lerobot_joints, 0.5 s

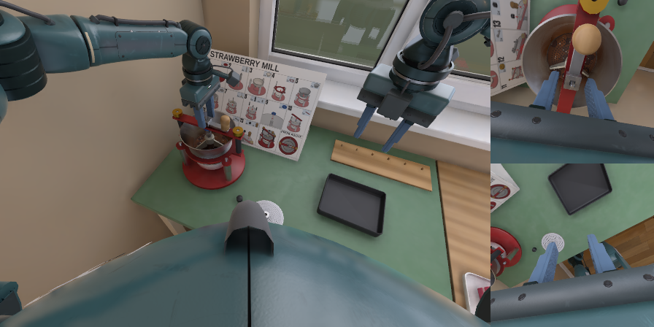R joints 127 54 -124 117 -72 79 96, 397 -244 322, -1 -1 -100, -66 -75 1, 45. L joints 96 17 -113 63 105 -75 110, 575 117 214, 0 1 -100, -92 39 1, 40. Torso joints 480. Base. Head 1 53. Camera 104 1 620, 61 1 -79, 1 -100 0
{"right_j1.pos": 126.9, "right_j2.pos": 54.3, "right_j3.pos": -124.0, "right_j4.pos": 116.7, "right_j5.pos": -72.2, "right_j6.pos": 79.5, "right_j7.pos": 95.7, "right_grip.pos": 41, "left_j1.pos": 96.1, "left_j2.pos": 16.7, "left_j3.pos": -112.9, "left_j4.pos": 63.4, "left_j5.pos": 104.8, "left_j6.pos": -74.6, "left_j7.pos": 110.3, "left_grip.pos": 36, "t1.pos": 479.9, "forward.pos": 0.0, "left.pos": 0.0, "turn_left.pos": 0.0, "pan.pos": 0.7, "tilt.pos": 52.6}

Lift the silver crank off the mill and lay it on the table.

{"right_j1.pos": 126.9, "right_j2.pos": 54.3, "right_j3.pos": -124.0, "right_j4.pos": 116.7, "right_j5.pos": -72.2, "right_j6.pos": 79.5, "right_j7.pos": 95.7, "right_grip.pos": 41, "left_j1.pos": 95.6, "left_j2.pos": 16.5, "left_j3.pos": -113.0, "left_j4.pos": 63.1, "left_j5.pos": 104.5, "left_j6.pos": -74.2, "left_j7.pos": 110.3, "left_grip.pos": 9, "t1.pos": 479.9, "forward.pos": -0.2, "left.pos": 0.0, "turn_left.pos": 0.0, "pan.pos": 0.7, "tilt.pos": 52.6}
